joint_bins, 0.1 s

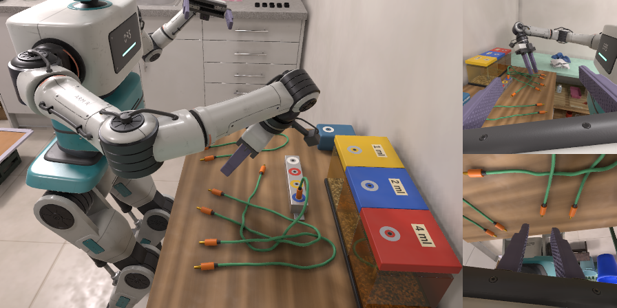R joints 87 41 -82 77 -64 109 -115, 430 -207 111, -47 24 -85, -40 -92 -4, 36. L joints -8 51 46 115 -37 89 -33, 313 279 306, 19 -98 -7, -95 -20 24, 128. Torso joints 312. Base. Camera 482 -857 603, -7 81 -58, 100 9 1

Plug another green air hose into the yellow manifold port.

122 130 125 132 127 121 128 72 127 126 128 128 127 129 127 255 131 128 128 128
